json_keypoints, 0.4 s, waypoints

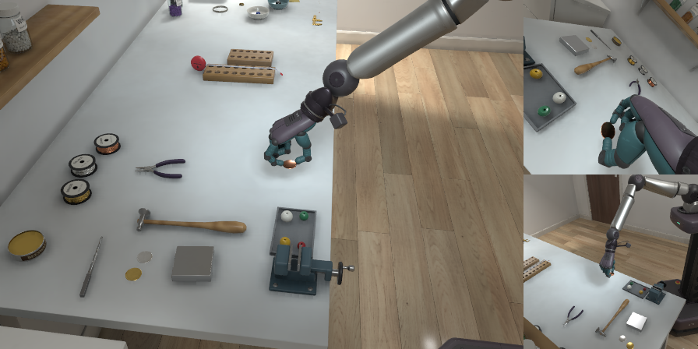R 624 254 61, -1 -1 -100, 50 87 -2, 18, tips 17 20 107, 18 62 108, 6 45 64, -10 42 57, -22 41 52. Camera -26 826 748, 61 -47 -64, -61 -79 0
{"arm": {"points": [625.1, 255.8, 181.3, 614.7, 237.8, 61.6, 633.5, 270.6, 61.0], "thumb": [16.8, 20.5, 107.1], "index": [18.1, 62.0, 108.2], "middle": [6.3, 44.5, 64.4], "ring": [-9.8, 42.0, 57.4], "little": [-21.8, 41.4, 51.8]}}

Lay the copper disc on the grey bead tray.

{"arm": {"points": [531.2, 322.5, 184.1, 520.8, 304.5, 65.4, 532.0, 323.6, 63.6], "thumb": [16.5, 22.1, 105.9], "index": [18.1, 57.0, 105.9], "middle": [6.3, 44.6, 64.3], "ring": [-9.9, 41.3, 57.7], "little": [-21.5, 41.4, 51.8]}}
